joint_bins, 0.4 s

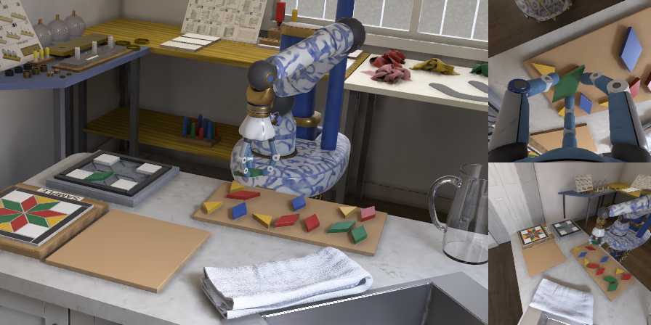R joints -73 44 -88 113 47 73 -73, 445 68 85, 0 0 -100, 75 66 0, 39, tips 0 -27 146, 23 14 146, -24 14 146. Torso joints 523. Base. Camera 2135 602 789, -88 -29 -36, -34 94 7

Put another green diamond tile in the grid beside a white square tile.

183 131 130 121 130 132 133 43 128 128 128 128 128 128 128 128 128 127 128 128 128
